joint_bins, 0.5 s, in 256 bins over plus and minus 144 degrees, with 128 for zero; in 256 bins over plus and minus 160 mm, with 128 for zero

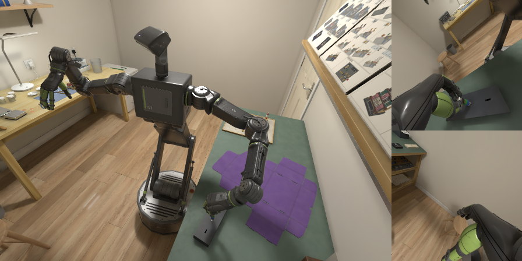R joints -25 68 82 129 93 -110 18, 256 -440 342, 0 0 -100, 100 0 0, 96, tips 15 -12 123, 21 106 124, 4 106 125, -13 107 122, -28 104 102. L joints 77 67 -89 72 126 -77 -94, 454 395 97, 1 1 -100, 1 100 1, 5, tips 15 -38 123, 23 -60 125, 6 -56 124, -10 -43 56, -22 -41 51. Torso joints 447. Base. Camera 904 384 835, -78 -16 -60, -25 97 6

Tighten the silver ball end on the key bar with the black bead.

128 128 128 128 128 128 128 255 128 128 128 128 128 128 128 128 128 128 128 128 128 128 128 129 119 129 118 122 111 105 0 129 129 129 128 129 128 128 128 129 128 128 128 128 128 128 128 128 128 128
